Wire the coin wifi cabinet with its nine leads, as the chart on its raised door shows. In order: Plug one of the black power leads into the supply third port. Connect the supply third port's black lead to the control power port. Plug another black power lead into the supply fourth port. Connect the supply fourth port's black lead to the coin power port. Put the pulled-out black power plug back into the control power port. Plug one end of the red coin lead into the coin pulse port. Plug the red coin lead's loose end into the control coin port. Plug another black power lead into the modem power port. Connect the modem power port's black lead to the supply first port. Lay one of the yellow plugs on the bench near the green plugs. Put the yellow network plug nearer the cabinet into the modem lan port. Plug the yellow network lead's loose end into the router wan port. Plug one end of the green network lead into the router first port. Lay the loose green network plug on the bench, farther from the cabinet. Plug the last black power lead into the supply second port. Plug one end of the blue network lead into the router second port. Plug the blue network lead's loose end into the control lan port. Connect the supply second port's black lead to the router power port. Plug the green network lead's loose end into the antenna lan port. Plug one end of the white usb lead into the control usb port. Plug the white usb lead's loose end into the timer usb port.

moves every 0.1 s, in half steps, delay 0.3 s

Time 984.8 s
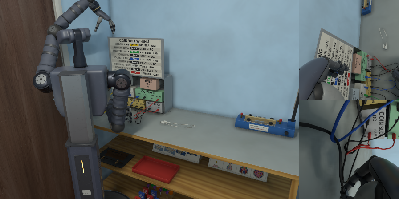C520 R456701683547573450573500568001t515535624i517557625m506544563r490542557l478541552e443680617 L422537692483597515402485485096t515512623i521394624m504394625r487393622l472396602e354534651

Rt500497500i500503500
Rt500496500i500504500
Rt500493500i499508500m500500505r500500502l500499501
Rt500495500m500500504r500499506l500498506
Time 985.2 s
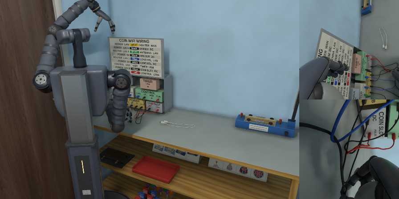C520 R456701683547573450573500568004t515533624i516559626m506544564r490541557l478541551e443680617 L423537692483597515402485485096t515512623i521394624m504394625r487393622l472396602e354534651

Rm500500503
Rm500498504l500499503
Rr500500502l501500502
Rm500499503r500500502
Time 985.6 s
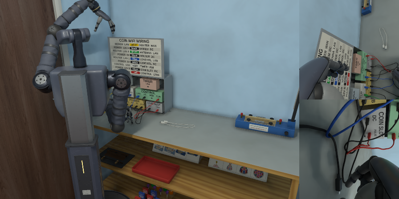C520 R456701683547573450573500568014t515526624i516567626m506544568r490540561l478540555e443680617 L422537692483597515402485485096t515512623i521394624m504394625r487393622l472396602e354534651

Rm500501502
Rr500500502l500500502
Rm500501502
hold
hold
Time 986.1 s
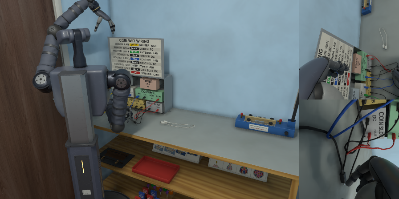C520 R456701683547573450573500568014t515526624i515568626m506543572r490540566l479539559e443680617 L422537692483597515402485485096t515512623i521394624m504394625r487393622l472396602e354534651

R504498501t500499500i500501500m500501501
R509496505500496500500
R519494514502492501500e532504506
R530496521503488503500e550504512
R533508523503486503500e553504506
R527522521502486501500e531504495
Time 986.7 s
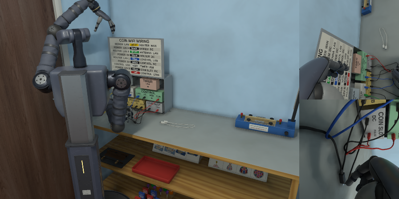C520 R457700684548573451572500570016t515525624i515569626m507543574r490540566l479539560e446680618 L422537692483597515402485485096t515512623i521394624m504394625r487393622l472396602e354534651

R515528513502490501500e509502489
R505524504
R500516500
R498510499
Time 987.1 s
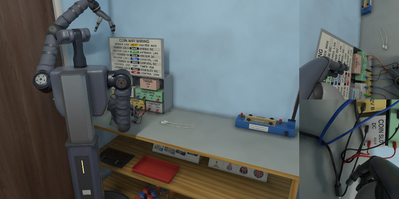C520 R464703689551574456565500576016t515525624i515569626m507544574r490540566l479539560e453681618 L423537692483597515402485485096t515512623i521394624m504394625r487393622l472396602e354534651

R500504500
hold
Ri499500500
hold
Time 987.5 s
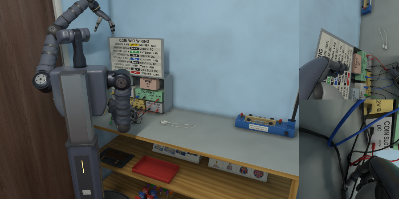C520 R464706689551575457564500577016t515525624i515569626m507544574r490540566l479539560e453681617 L422537692483597515402485485096t515512623i521394624m504394625r487393622l472396602e354533651

Rt500504500i500496500
R501502498500502497500t500505500i500495500
R503502500498502496500i500494500
R501502498497502497500t500504500i501494500
Rt500504500i501493500
Ri501493499
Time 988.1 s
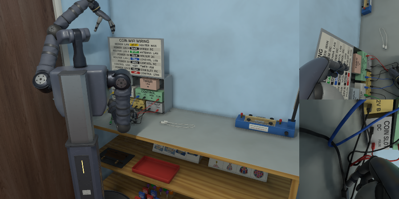C520 R464706689552574457565499576010t515529624i515565626m507544574r490540566l479539560e453681618 L422537692483597515402485485096t515512623i521394624m504394625r487393622l472396602e354533651

Rt500504500i501491499
Rt500504500i500497499
R500500497t500504500
R500492497t500500499i501495499
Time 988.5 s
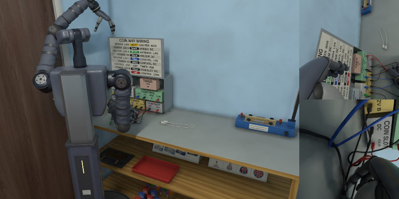C520 R464706689552573456565499576005t515533624i515562626m507544574r490540566l479539560e453680618 L422537692483597515402485485096t515512623i521394624m504394625r487393622l472396602e354533651

R500480497t501509497i503484496m500500498r500500499l500500499
R499458502500494500500t502519492i504475490m500500497r500500497l500500497
R496438505500484500500t503527488i505471486m500500497l501500497
R490428512500474500500m500500497r500500497
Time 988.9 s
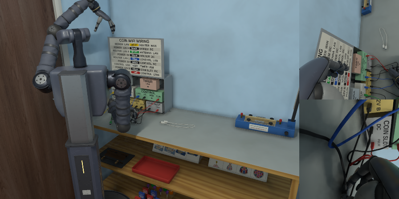C520 R464704689552573456565500576001t515535624i516558626m507544574r490540566l479539560e453680618 L422537692483597515402485485096t515512623i521394624m504394625r487393622l472396602e354533651

R484430515501468498500t507524490i496478488m500500497r500500497l501501498
R490456512501478498500i501476487m500500497l500500498
Ri503475487m500500497r500500497l500500498
R500500500t512525490m500500497r500500497l500500498
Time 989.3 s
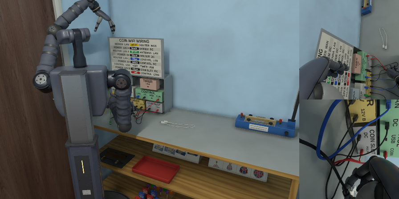C520 R463690692559573466551499586000t506538622i518554625m507544570r491540562l479540556e455680619 L422537692483597515402485485096t515512623i521394624m504394625r487393622l472396602e354533651

hold
Rm500500497r499501498l500501498
R501500498t512523491i503478489m500500497r499501498l500501498
R505502494t511519493i502481491
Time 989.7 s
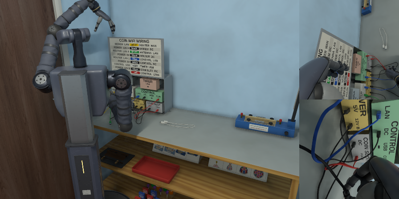C520 R462688692560573468548499588000t506537623i518554625m507544566r491540559l479540554e455680620 L422537692483597515402485485096t515512623i521394624m504394625r487393622l472396602e354533651

R510504488t511517494i502483492m500501498r500501499l500501499
R524510473498502499500t510515495i501485493l500501499
R538516456t508513496i499487494r500502499e535506456
R552528437498504499500i500487495e546506434
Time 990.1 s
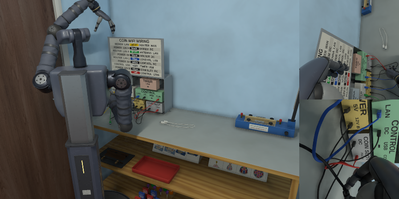C520 R463689691560573468548499588000t507537623i520554625m507544563r490541557l478541552e456681618 L422537692483597515402485485096t515512623i521394624m504394625r487393622l472396602e354533651

R559538429497504497500t506513496
R548548441497504497500t504513496
R533554462500504497500i502487494
R516546482t502512497i501487495
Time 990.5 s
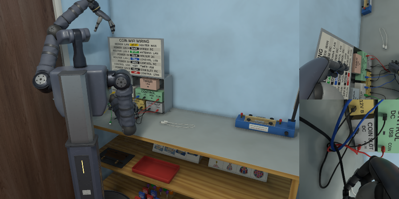C520 R473694679560572465550500586000t510535623i517556625m507545562r490542556l478542551e465682605 L422537692483597515402485485096t515512623i521394624m504394625r487393622l472396602e354534651

R505534494498502499500
R500522500t502512496
R499512502
R500504500t502512496
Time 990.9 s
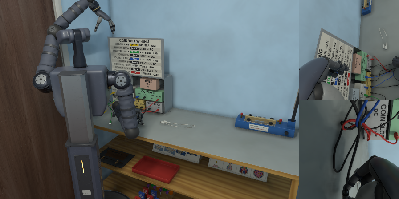C520 R478704674560571463552500585000t509535624i516555625m507545562r490542556l478542551e468681598 L422537692483597515402485485096t515512623i521394624m504394625r487393622l472396602e354534651

hold
hold
hold
Rt502508498i501492497
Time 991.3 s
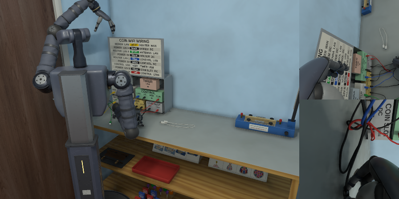C520 R478706674560571463552500585000t507535623i516555625m507545562r490542556l478542551e467681598 L422537692483597515402485485096t515512623i521394624m504394625r487393622l472396602e354534651

Rt501502500i501498500
Rt500499500i500501500
Rt501498500i500502500
Rt500496500i499503500
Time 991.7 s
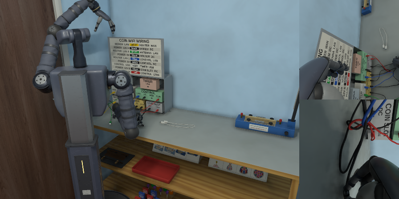C520 R478706674560571463552500585001t507535623i516556625m507545562r490542556l478542551e467681597 L422537692483597515402485485096t515512623i521394624m504394625r487393622l472396602e354534651

Rt501495500i499506500m500500501r500500501l500500501
Rt505486500i499516499m500499505r500500503l501498503
Rt506489501i499513500m500499504r500499503l500499503
Rt505493501m500499507r500498507l501498505
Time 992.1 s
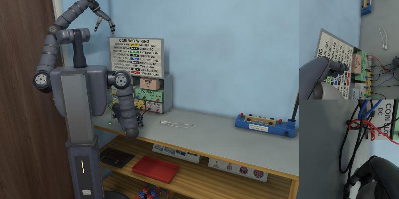C520 R478706674560571463552500585007t507531623i516560626m507545563r490542556l478542551e467681597 L422537692483597515402485485096t515512623i521394624m504394625r487393622l472396602e354534651

Rt503499500m500500506l500499503
Rt502500500m500500506r500500504l500500503
Rr500500502l500500502
Rr500500502
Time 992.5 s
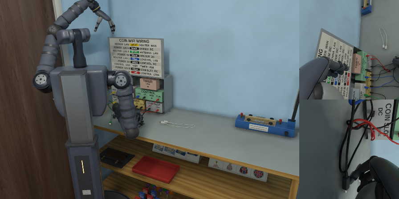C520 R478706674560571463552500585023t513520624i515573626m507543570r490540563l479539556e467681597 L422537692483597515402485485096t515512623i521394624m504394625r487393622l472396602e354534651

Rm499500501l500500501
Rl500500501
hold
Rm500500501
R500496500
R500488500
R500474500
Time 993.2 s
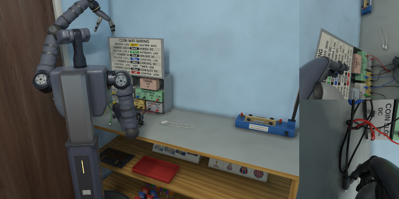C520 R478706674560571463552500585023t514520624i515573626m506543574r490540566l478540559e467681597 L422537692483597515402485485096t515512623i521394624m504394625r487393622l472396602e354534651

R497460500
R495444503
R493440505e500500527
R492456503e502500523
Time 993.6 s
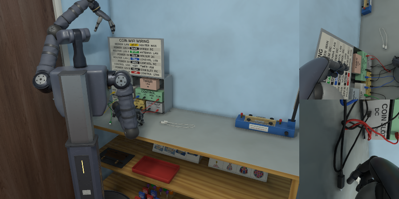C520 R478700674560571463552500585023t515520624i515573626m506543574r490540566l478540559e467681599 L422537692483597515402485485096t515512623i521394624m504394625r487393622l472396602e354534651

R495474503
hold
R500496500
hold
